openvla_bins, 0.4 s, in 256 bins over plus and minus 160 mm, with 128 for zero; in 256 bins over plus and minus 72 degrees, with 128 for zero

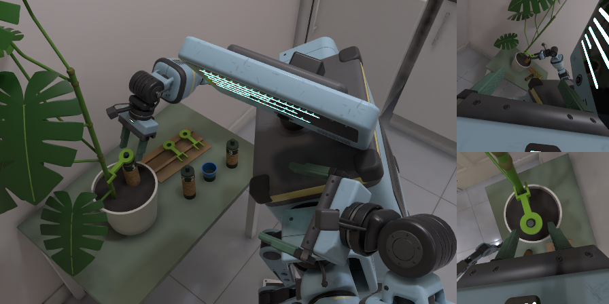R -283 -4 1210, -31 81 49, -72 -54 43, 60. L 86 80 649, -67 -15 72, 42 -88 20, 110. Base. Camera 1226, 2 -64 -77

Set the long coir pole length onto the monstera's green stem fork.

171 114 146 135 146 131 153 128 128 128 128 128 128 255 128 128 128
